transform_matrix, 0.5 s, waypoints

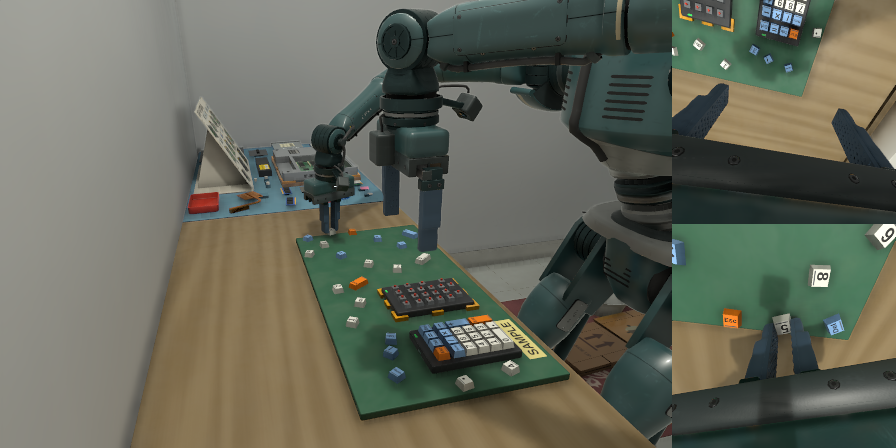R 501 -346 38, 2 -4 -100, 94 35 0, 15. L 506 151 236, 0 0 -100, 0 100 0, 110. Base. Camera 709 652 447, -20 -91 -37, -97 23 -3
right matrix: -0.351 0.936 0.017 0.501 0.935 0.351 -0.041 -0.346 -0.044 0.001 -0.999 0.038; gripper: 0.015
left matrix: -1.000 -0.001 0.000 0.506 -0.001 1.000 0.000 0.151 0.000 0.000 -1.000 0.236; gripper: 0.110
base: 0.000 0.000 0.000

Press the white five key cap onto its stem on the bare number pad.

right matrix: -0.558 0.830 0.017 0.477 0.829 0.558 -0.033 -0.267 -0.037 -0.004 -0.999 0.073; gripper: 0.011
left matrix: -1.000 -0.001 0.001 0.506 -0.001 1.000 0.000 0.151 -0.001 0.000 -1.000 0.236
